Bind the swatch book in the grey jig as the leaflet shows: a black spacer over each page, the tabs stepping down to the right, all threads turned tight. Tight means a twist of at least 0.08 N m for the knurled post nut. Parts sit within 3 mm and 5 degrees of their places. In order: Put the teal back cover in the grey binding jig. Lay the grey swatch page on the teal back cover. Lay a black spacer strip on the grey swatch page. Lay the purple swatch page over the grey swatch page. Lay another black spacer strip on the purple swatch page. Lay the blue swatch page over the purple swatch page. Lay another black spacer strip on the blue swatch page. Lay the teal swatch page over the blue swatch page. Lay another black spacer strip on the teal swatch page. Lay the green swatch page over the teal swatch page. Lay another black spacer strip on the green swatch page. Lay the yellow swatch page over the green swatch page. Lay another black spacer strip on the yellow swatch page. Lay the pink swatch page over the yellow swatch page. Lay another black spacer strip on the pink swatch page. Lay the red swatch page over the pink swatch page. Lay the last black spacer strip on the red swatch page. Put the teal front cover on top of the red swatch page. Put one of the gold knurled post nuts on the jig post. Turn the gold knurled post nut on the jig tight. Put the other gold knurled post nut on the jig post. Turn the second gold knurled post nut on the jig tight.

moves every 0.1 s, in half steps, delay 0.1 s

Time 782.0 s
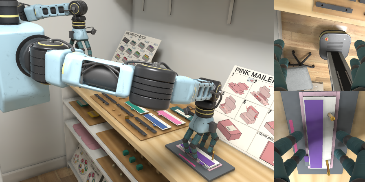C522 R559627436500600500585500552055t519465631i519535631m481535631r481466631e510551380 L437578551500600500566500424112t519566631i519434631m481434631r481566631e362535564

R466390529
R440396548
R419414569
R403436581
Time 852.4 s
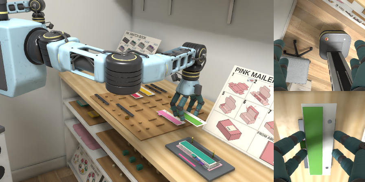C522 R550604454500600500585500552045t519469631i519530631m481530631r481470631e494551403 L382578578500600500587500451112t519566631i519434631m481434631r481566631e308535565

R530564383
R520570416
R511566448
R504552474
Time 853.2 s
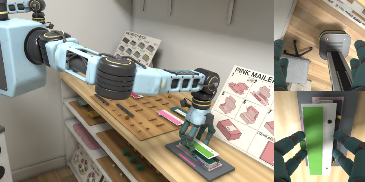C522 R555620435500600500585500552045t519469631i519530631m481530631r481470631e489553398 L382578578500600500587500451112t519566631i519434631m481434631r481566631e308535565

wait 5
R496496501
hold
hold
hold
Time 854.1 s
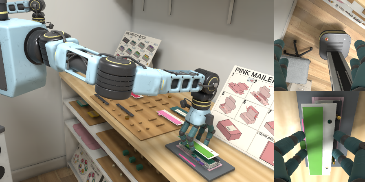C522 R555620435500600500585500552045t519469631i519530631m481530631r481470631e489553398 L382578578500600500587500451112t519566631i519434631m481434631r481566631e308535565

R503498505
R511500512
R514500515
R514500515
R509500510
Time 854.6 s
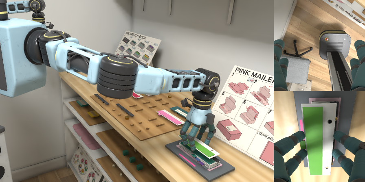C522 R556620436500600500585500552045t519469631i519530631m481530631r481470631e490552400 L382578578500600500587500451112t519566631i519434631m481434631r481566631e308535565

R504500507
R500500502
R498502500
R498502500
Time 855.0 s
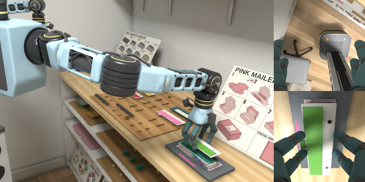C522 R558621438500600500585500552045t519469631i519530631m481530631r481470631e492552401 L382578578500600500587500451112t519566631i519434631m481434631r481566631e308535565

R498504500
R498506500
R498508499
hold
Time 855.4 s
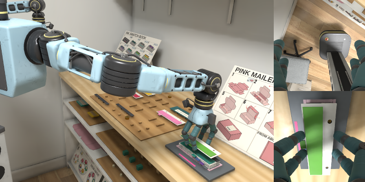C522 R558621438500600500585500552045t519469631i519530631m481530631r481470631e492552401 L382578578500600500587500451112t519566631i519434631m481434631r481566631e308535565

hold
hold
hold
R498506499
R498514499
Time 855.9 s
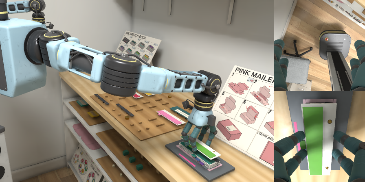C522 R558622438500600500585500552045t519469631i519530631m481530631r481470631e492552401 L382578578500600500587500451112t519566631i519434631m481434631r481566631e308535565

R498518499
R498518500
R498512500e500508502
hold
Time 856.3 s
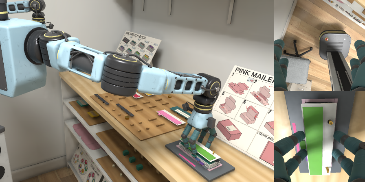C522 R558625438500600500585500552045t519469631i519530631m481530631r481470631e492552402 L382578578500600500587500451112t519566631i519434631m481434631r481566631e308535565

R498502499
hold
hold
hold
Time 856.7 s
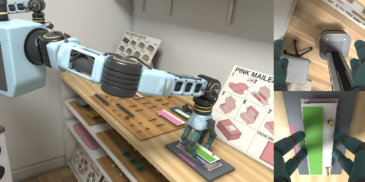C522 R558626437500600500585500552045t519469631i519530631m481530631r481469631e492553402 L382578578500600500587500451112t519566631i519434631m481434631r481566631e308535565

Rt500501500i500498500m500498500r500503500
R498496500t500499500i500499500m500499500r500499500
R498494500t500498500i500502500m500502500r500498500
R498488500t500496500i500504500m500504500r500496500
R498476499
R496458501i500503500m500503500r500497500
R493430512i500502500m500502500
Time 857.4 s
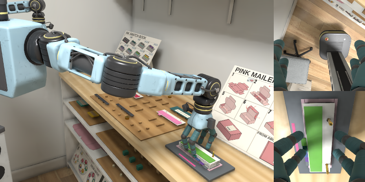C522 R558625438500600500585500552051t519466631i519533631m481533631r481466631e492553402 L382578578500600500587500451112t519566631i519434631m481434631r481566631e308535565

R489408528
R480402559
R473410586500502500500
R465430612
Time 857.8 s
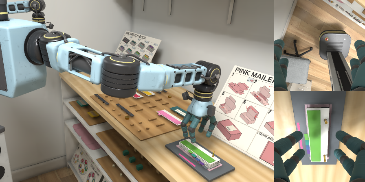C522 R557613441500600500585500552054t519465631i519535631m481535631r481465631e492552401 L382578577500600500587500451112t519566631i519434631m481434631r481566631e308535565

R461448628
R456468635500504500500
R455482638
R454492640500504500500
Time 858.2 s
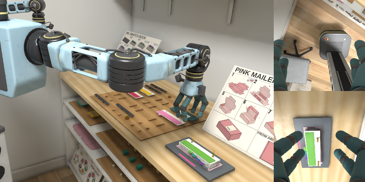C522 R552604459500600500586500551054t519465631i519535631m481535631r481465631e496550407 L382578578500600500587500451112t519566631i519434631m481434631r481566631e308535565

R452496642500504502500
R452498642500504502500
R452498642500504500500
R454498642502504500500e534478599 Le500498500
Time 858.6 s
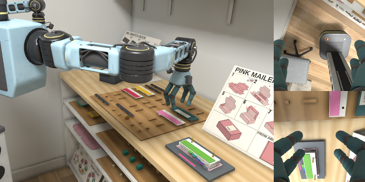C522 R545603481500600499587500549054t519465631i519535631m481535631r481465631e503548418 L382578578500600500587500451112t519566631i519434631m481434631r481566631e308535565

R452498641502504500500
R454496640502504500500
R454496640502506500500
R454498640
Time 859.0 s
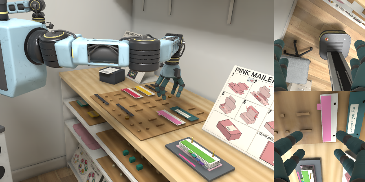C522 R538603503500600499588501547054t519465631i519535631m481535631r481465631e508545433 L382578578500600500587500451112t519566631i519434631m481434631r481566631e308535565

R452498641502504500500
R452498634
R456498625502502500500e484488622
R464498602e481490602
